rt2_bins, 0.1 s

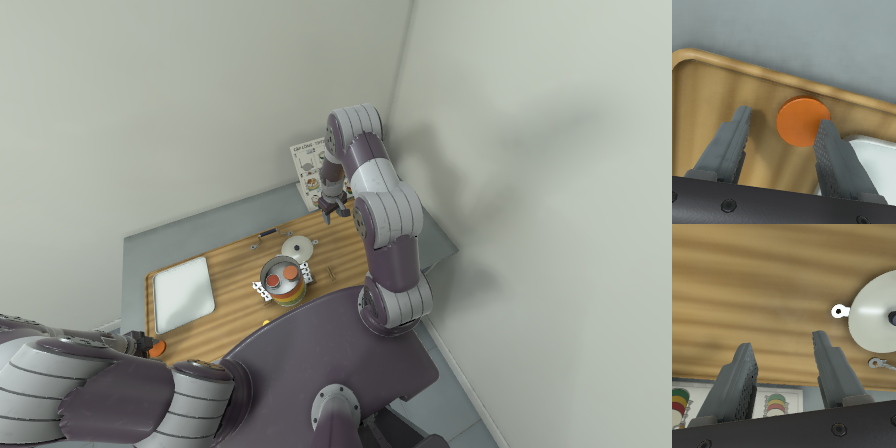R 447 -241 160, 0 0 -100, -23 97 0, 49. L 305 474 37, 0 0 -100, 100 5 0, 55. Base. Camera 4 -30 888, 47 -24 -85, -45 -89 0

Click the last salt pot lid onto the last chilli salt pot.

0 128 128 128 128 128 128 123 132 128 128 129 129 115 104 128 128 128
